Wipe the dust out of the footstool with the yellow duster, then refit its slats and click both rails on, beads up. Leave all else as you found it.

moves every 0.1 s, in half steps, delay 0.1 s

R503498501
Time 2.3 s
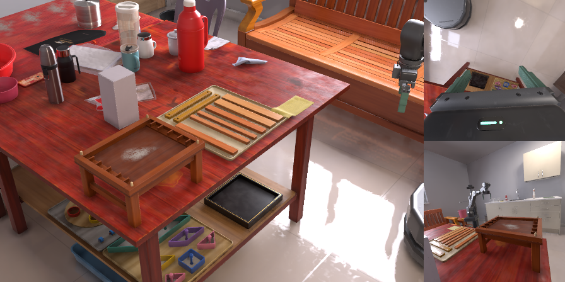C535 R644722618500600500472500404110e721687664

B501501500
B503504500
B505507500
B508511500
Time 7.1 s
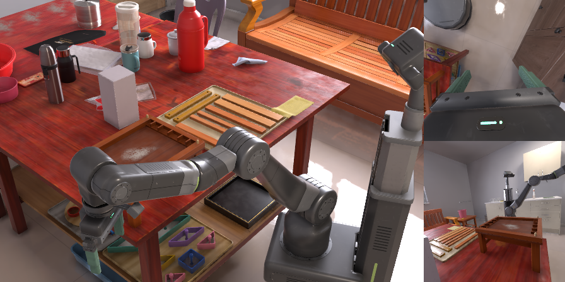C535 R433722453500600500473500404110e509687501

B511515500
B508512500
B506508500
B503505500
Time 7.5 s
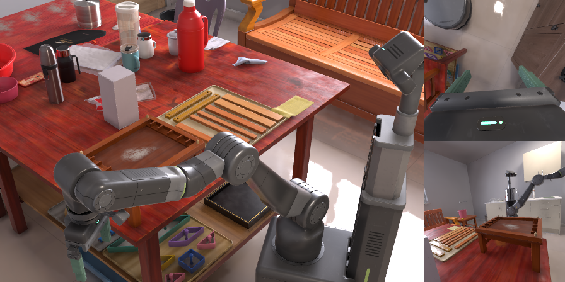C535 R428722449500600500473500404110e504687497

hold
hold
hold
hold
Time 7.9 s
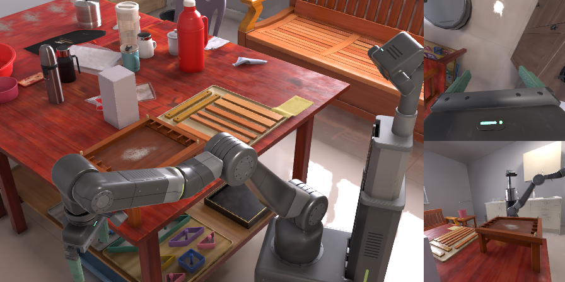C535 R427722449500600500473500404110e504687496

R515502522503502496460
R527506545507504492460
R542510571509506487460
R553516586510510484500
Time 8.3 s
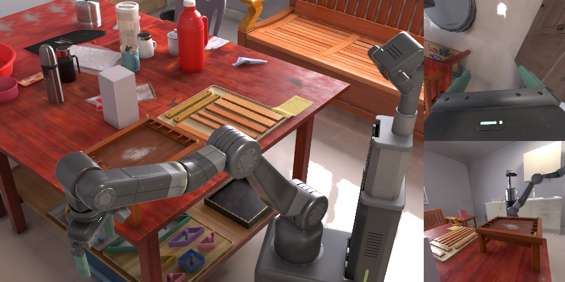C535 R432724457506600505470506405104e507681502

R558516596508514485460
R558516596507516486472
R558516596505518487500
R557516595503522488500
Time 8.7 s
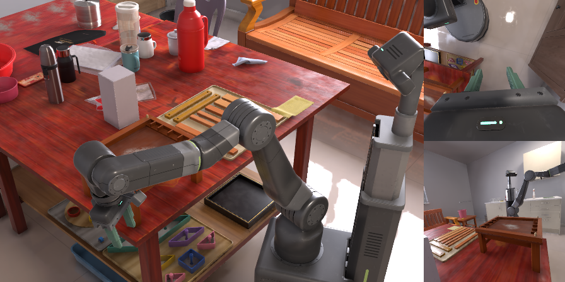C535 R444728478517598508461514409054e517671515

R558516596504524489500
R557516595502524490500
R557516595500524491500
R557518595499528494500
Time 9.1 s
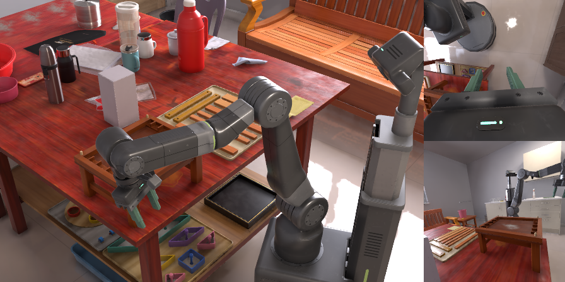C535 R456732498526597505446519418054e528664528

R556518593499530494500
R556516593499530494500
R554516592498532496500
R553518590496536497500
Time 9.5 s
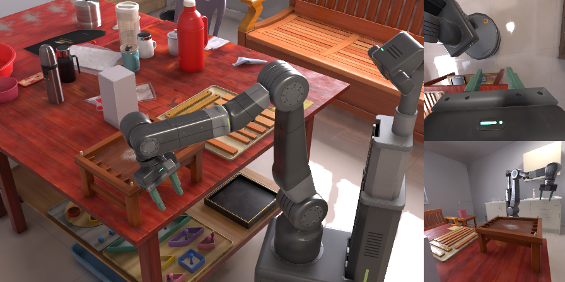C535 R468736518530595497429520432054e540660538

R552518588498536496500
R548516584499536498500
R545514578498536501500
R541514574498536501500
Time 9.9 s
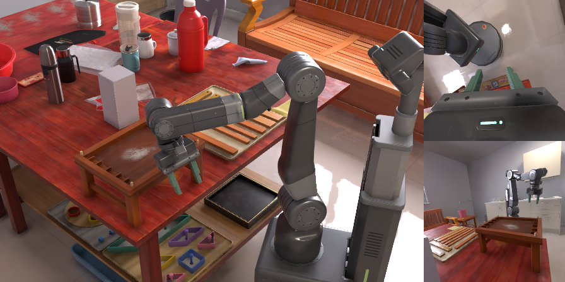C535 R479740536528595487413519454054e551658544

R539514570497536499500
R538514566497538499500
R536512563498538501500
R532512560498536501500
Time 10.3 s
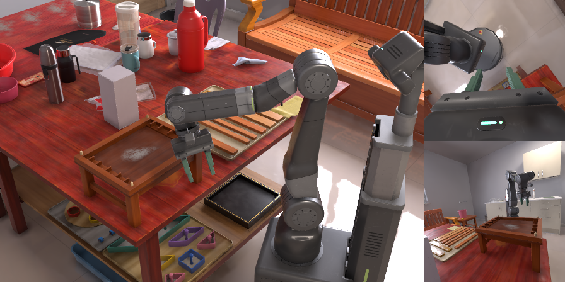C535 R487743551523594477404518480054e559658545

R532512560500536500500
R530512559500536500500
R531512556499536503500
R528512555499536503500
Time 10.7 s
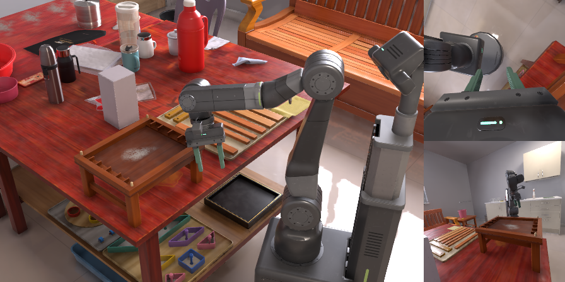C535 R492745562516594471402518503054e563658545

R527510554498536501500
R527510554500536500500
R527512554500538500500
R527512554498538501500
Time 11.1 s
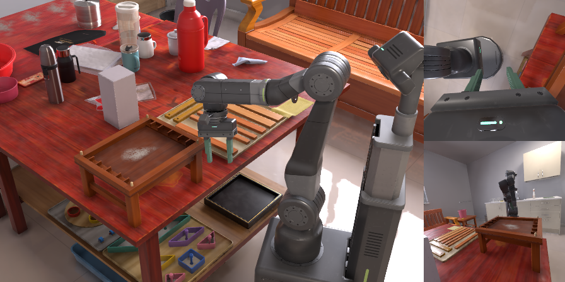C535 R499748575505594466407517533054e564658542

R527510554498536501500
R527510554500536500500
R527512554500536500500
R526512556498536501500
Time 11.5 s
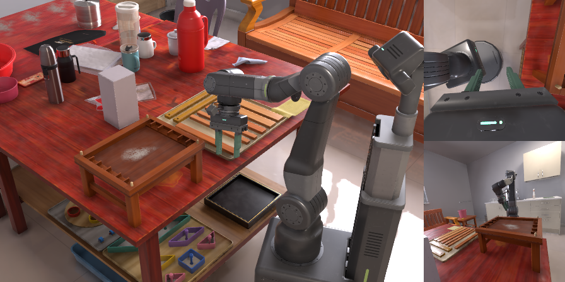C535 R505751587495593465420517557054e562658542

R529512557498536501500
R529512557498536501500
R530512559500538500500
R529512562500538500500
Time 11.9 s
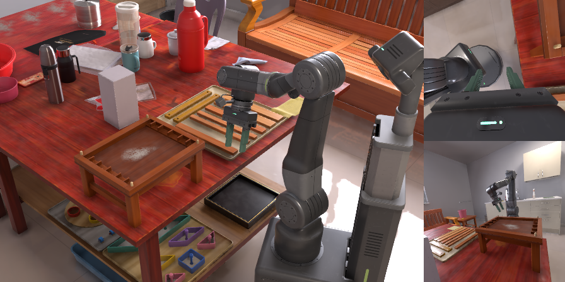C535 R511753600484593466438518577054e559658545

R530512563498536501500
R531512567499536503500
R535514570499536503500
R537514571501536502500
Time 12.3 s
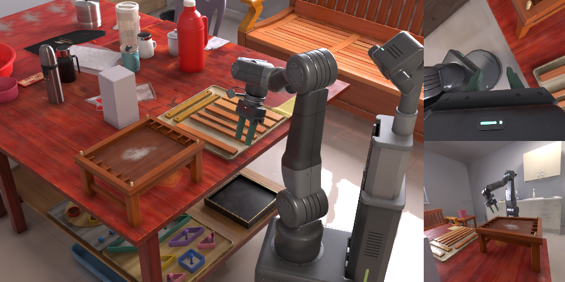C535 R518756614473592470461518590054e555658552

R537514575501538502500
R538516577501538502500
R541516583501536502500
R544516585502536504500
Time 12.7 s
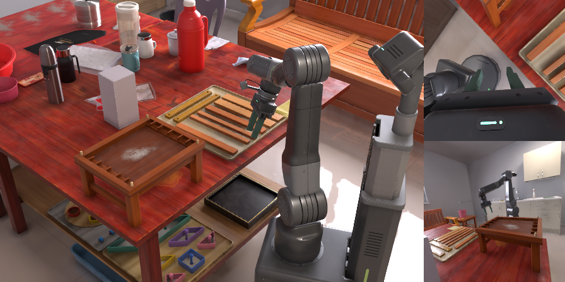C535 R527759631465591479487518598054e554659563

R547518591502536504500
R548518594502536504500
R547518597504536505500
R550518598506534504500
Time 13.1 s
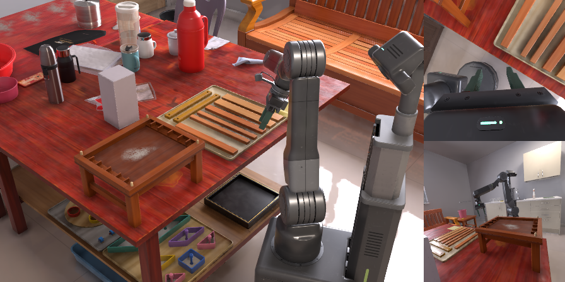C535 R537763652457590490514517598054e555663577

R550518598506532504500
R550518598506532504500
R552518597509530505500
R552518597509528505500
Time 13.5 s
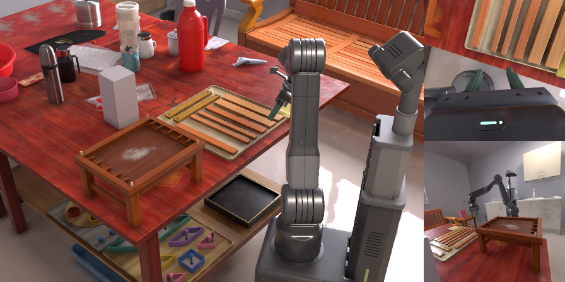C535 R549768674454588505535514593054e560668592

R550518598509528505500
R550518598509528505500
R550516598511526504500
R549516592511522504500
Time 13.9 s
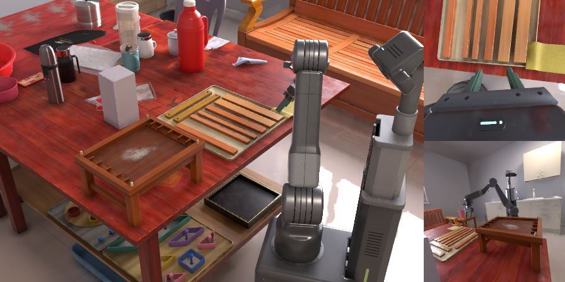C535 R560772695453586519553510584054e565676605

R531510556508514503500
hold
R497496499
hold
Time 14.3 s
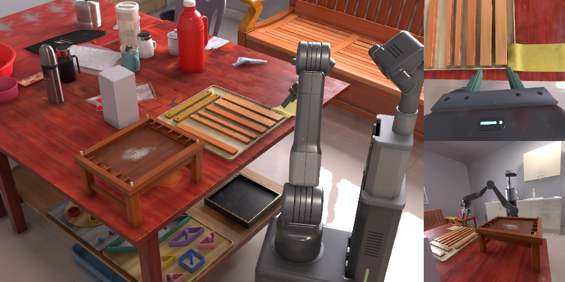C535 R564773703453585525558508581054e567679609

hold
hold
R496498497
R496496497
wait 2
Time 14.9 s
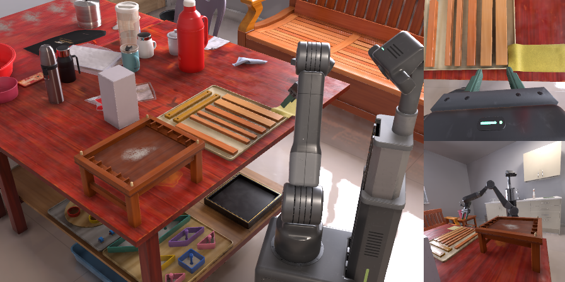C535 R564773703453585525558508581054e567679609

hold
R520506539504506500500
R544514581510514502500
R554520596510514502500
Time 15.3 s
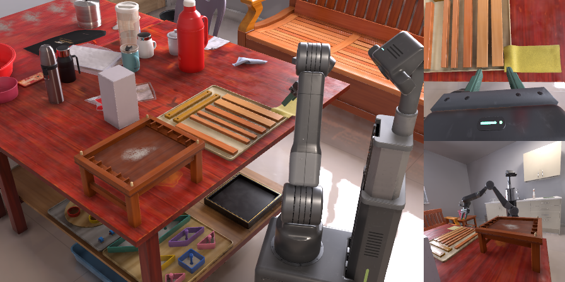C535 R568774711454584530562506578054e569683614

R548516588512510501500
R537512569511506499500
R526508547508504498500
R514502525
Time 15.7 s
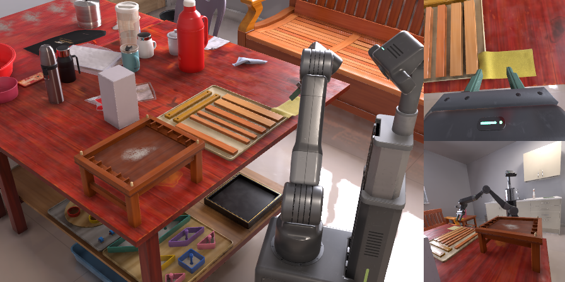C535 R577778727456581538566501576054e573692623

hold
hold
hold
R496514511
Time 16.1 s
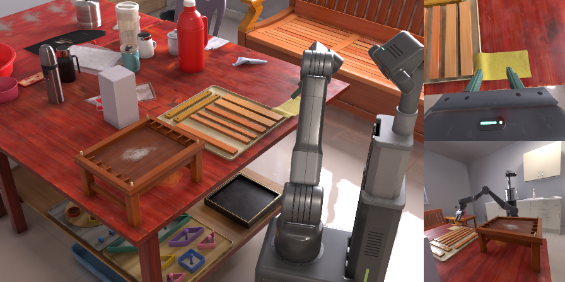C535 R577778728456581538566500575054e574693624

R492532526
R490554540
R488566550
R490568544
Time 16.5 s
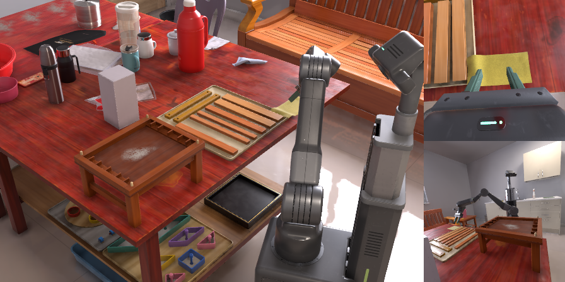C535 R576788736456581538566501575054e573703632

R493558532
R498540514
R499526503
R499512498
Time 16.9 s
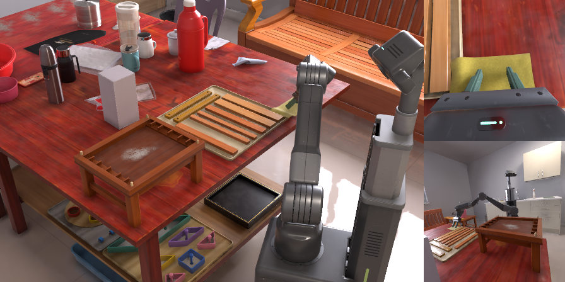C535 R575798740456581538566500575054e574710637

hold
hold
R499504498500502500490
R499504498500500500490
R499504498500500500490
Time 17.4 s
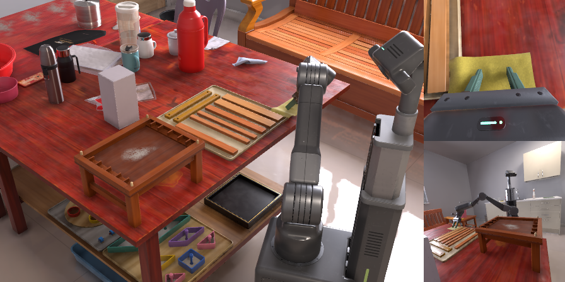C535 R575798740456581539566500575054e574710637

hold
hold
R498504496499500498490
R498504496499500498490
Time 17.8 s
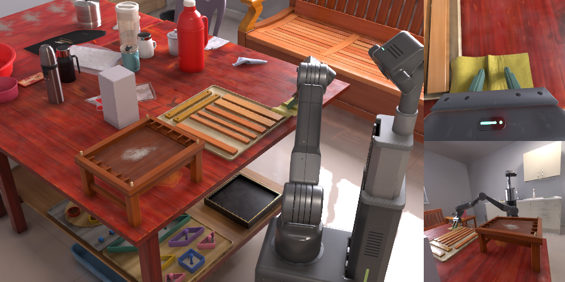C535 R575798741456581539566500575045e574710637

R499504498498500501490
hold
R498504496500500500490
R498504496499500498490
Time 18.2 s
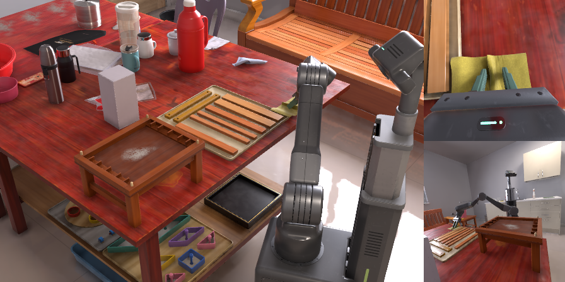C535 R575798741456581539566500575034e574710637

R498504496499500498490
R499504498500500500490
R499504498500500500490
R499504498498500501492
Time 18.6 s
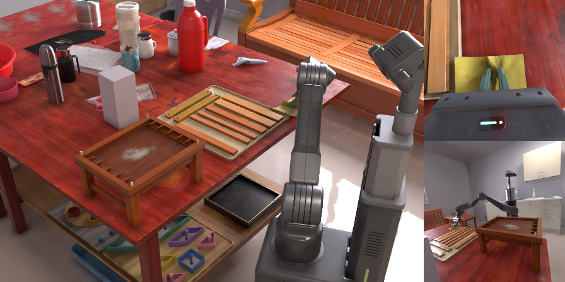C535 R575798741456581539566500575014e574710637

R498504496498500501493
hold
R498504496499500498495
hold
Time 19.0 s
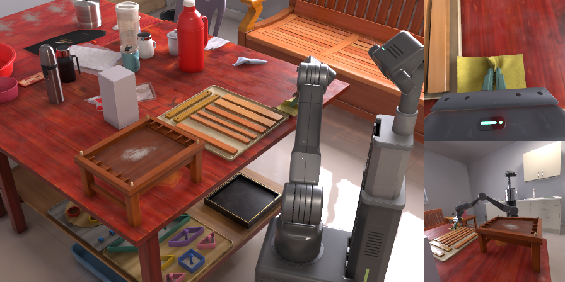C535 R575798740456581539566500575003e574710637

hold
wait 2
R499482498
R496458497
R490426493500498500500
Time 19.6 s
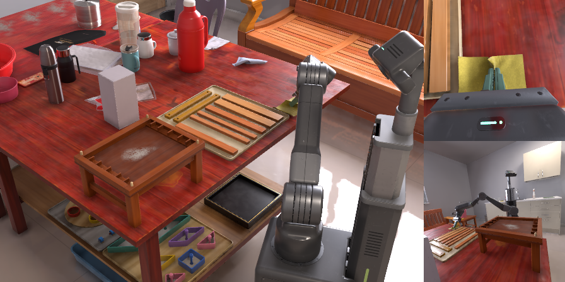C535 R575796741456581539566500575003e574710637

R482408486500494500500
R469402477500488500500
R454406468500482500500
R441414459500478500500
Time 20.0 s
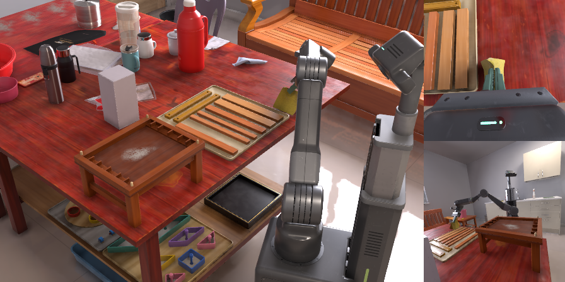C535 R568775736453581535560500580003e570699629

R433424450500476500500
R424438441500476500500
R419450436500476500500
R416458433498474501500
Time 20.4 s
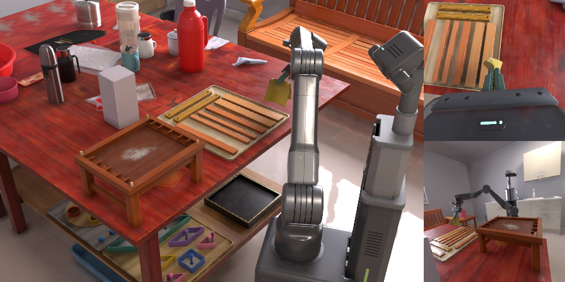C535 R555762726449581528547499588003e565690622

R414464434498474501500
R413468432500474500500
R412468430500476500500
R414468430498476501500
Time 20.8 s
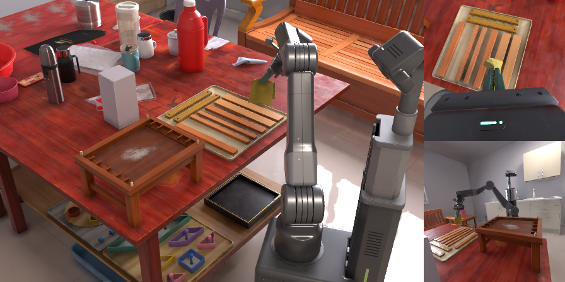C535 R536755712444581518530500595003e558682613

R415470431498474501500
R415472431500474500500
R414472430500476500500
R416470429500476500500
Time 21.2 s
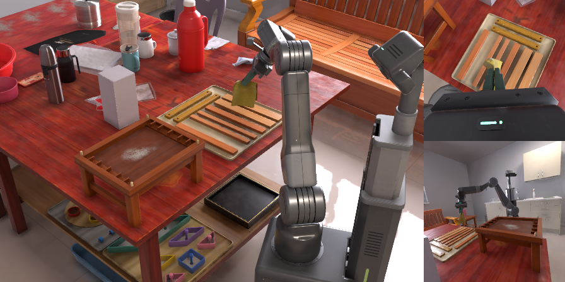C535 R515748695442581506510500600003e550674601

R417470431500476500500
R415472431501474502500
R415472431498474501500
R417472431498476501500
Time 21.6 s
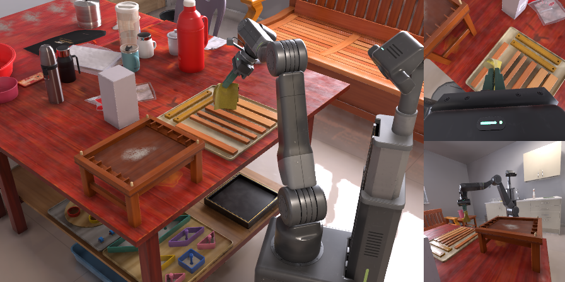C535 R499743682442581496493500600003e546671595

R417470431500476500500
R416470429501474502500
R415472431500474500500
R417474431500476500500
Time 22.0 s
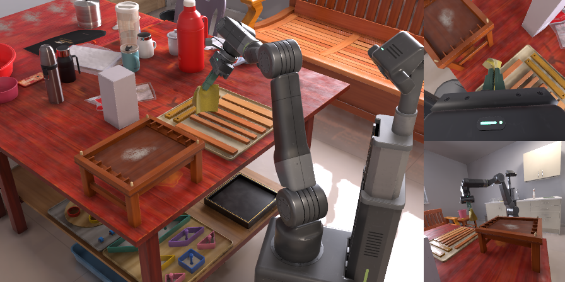C535 R481737668443581486475500597003e540668588

R417474431500476500500
R416476429499476503500
R416478429499476503500
R416484429500474500500
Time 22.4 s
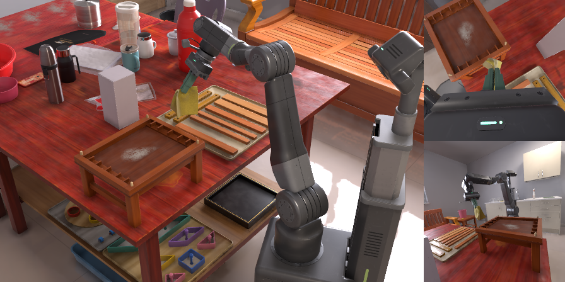C535 R461731651447581475456500590003e533668583

R416490429500474500500
R414494430500476500500
R416496429500476500500
R416496429501476502500
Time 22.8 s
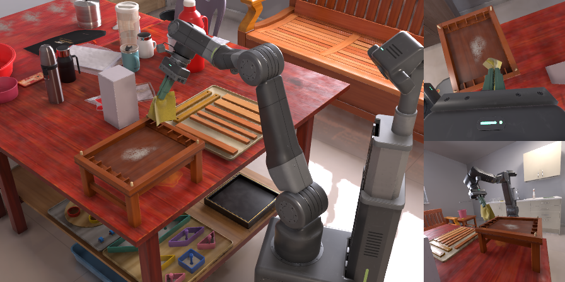C535 R442730636454582465440500580003e524670581

R416498429499476503500
R418498428498476501500
R417500431500478500500
R418502432501484502500
